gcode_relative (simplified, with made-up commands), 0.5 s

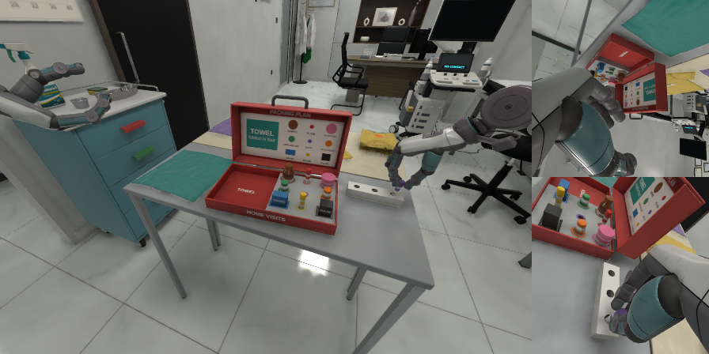R 692 -444 85, 0 0 -100, 70 71 0, 8, tips 21 43 154, 30 72 155, 6 71 155. L 779 318 337, 62 -73 28, 31 55 77, 52, tips 21 -22 153, 30 -94 155, 6 -94 154. Base. Head -6 36. Camera 265 -9 442, 80 -9 -59, -11 -99 0

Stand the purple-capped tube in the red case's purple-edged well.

T1 G91 G1 X0.4 Y10.4 Z37.2 A0.0 B0.0 C0.0 S0.0
T1 M100 (thumb) -0.1 0.6 0.2
T1 M100 (index) 0.2 1.8 -0.9
T2 G91 G1 X0.0 Y0.0 Z0.0 A0.0 B0.0 C0.0 S52.0
